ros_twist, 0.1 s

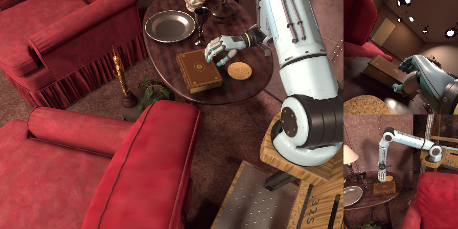R 633 -377 657, 47 48 -74, 53 53 67, 47, tips 15 16 124, 21 78 125, 4 78 125, -12 79 122, -28 81 109. Camera 341 369 1413, 33 -47 -82, -86 -51 -6

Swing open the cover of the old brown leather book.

twist: {linear: {x: 0.027, y: 0.027, z: 0.006}, angular: {x: 0.00, y: 0.00, z: 0.00}}
gripper: {position: 0.047}
thumb: {thumb_x: 0.000, thumb_y: 0.000, thumb_z: 0.000}
index: {index_x: 0.000, index_y: 0.000, index_z: 0.000}
middle: {middle_x: 0.000, middle_y: 0.000, middle_z: 0.000}
ring: {ring_x: 0.000, ring_y: 0.000, ring_z: 0.000}
little: {little_x: 0.000, little_y: 0.000, little_z: 0.000}
